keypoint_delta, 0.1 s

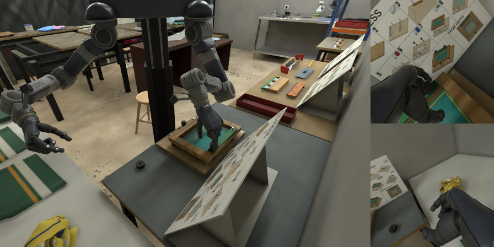R -414 421 486, 82 57 7, 8 0 -100, 25, tips 15 19 124, 15 74 125, 7 44 74, -10 40 66, -22 39 60. L 76 476 557, 0 100 0, -57 0 82, 45, tips 15 -8 124, 15 -93 125, 6 -43 74, -10 -40 66, -21 -39 59. Base. Camera 561, -1 58 82, 100 1 0

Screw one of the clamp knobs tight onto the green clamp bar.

R501500500500500496499500505t500500500i500500500m500500500r500500500l500500500 L489498494501501497496501504t500501500i500509501m500500499r500500499l500500500 B500500500
